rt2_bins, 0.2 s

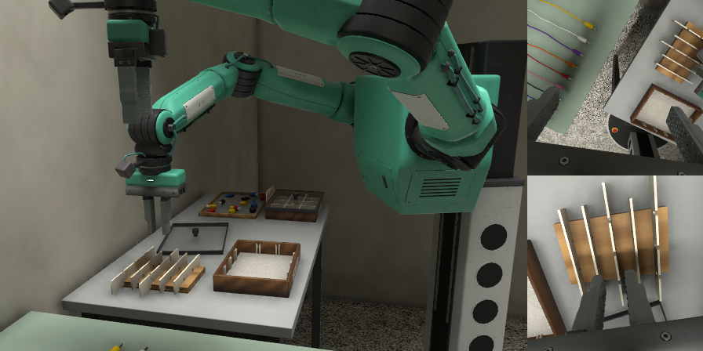R 638 123 114, 0 -1 -100, 96 -29 0, 20. L 624 338 369, 0 0 -100, 0 -100 0, 110. Camera 507 1000 419, -10 -97 -22, -99 10 -1

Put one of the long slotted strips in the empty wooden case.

0 130 131 103 128 129 125 208 128 131 130 128 128 128 0
